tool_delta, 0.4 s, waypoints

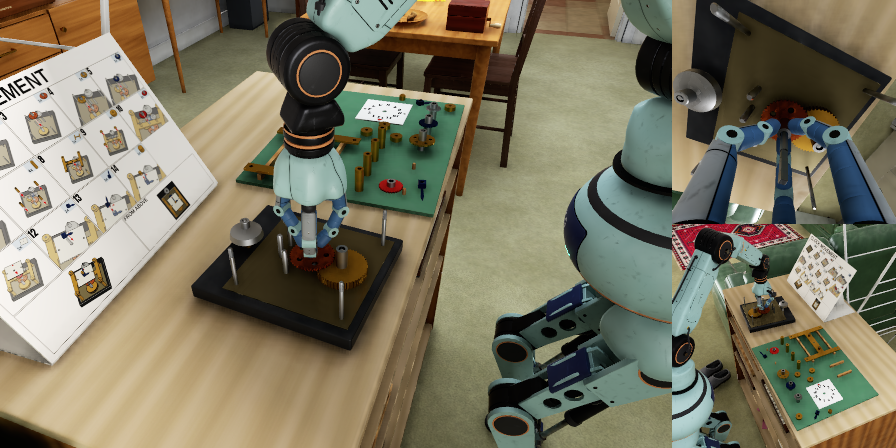R -38 432 522, -2 100 2, 86 3 -50, 10, tips 0 -13 146, 12 7 146, -11 6 146. Base. Camera 500, -1 61 79, 100 1 0

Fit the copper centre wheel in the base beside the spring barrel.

R500500501500500500507t500495500i504502500m496502500 B500500500
